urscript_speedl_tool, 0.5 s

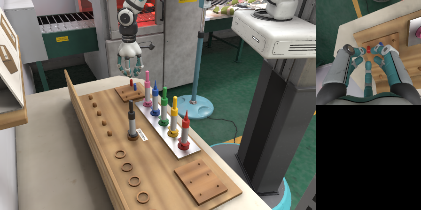R -118 493 989, 1 100 0, -70 0 -71, 30, tips 0 -23 147, 22 -7 147, 14 18 147, -13 19 147, -22 -7 146. Base. Camera 588, 1 56 83, 100 -1 0

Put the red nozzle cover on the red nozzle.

speedl(in_tool([0.000, 0.002, 0.026, 0.00, 0.00, 0.00]), a=5)
rq_move(207)
set_thumb([0.000, 0.000, 0.000])
set_index([0.000, 0.000, 0.000])
set_middle([0.000, 0.000, 0.000])
set_ring([0.000, 0.000, 0.000])
set_little([0.000, 0.000, 0.000])
set_base([0.000, 0.000, 0.000])
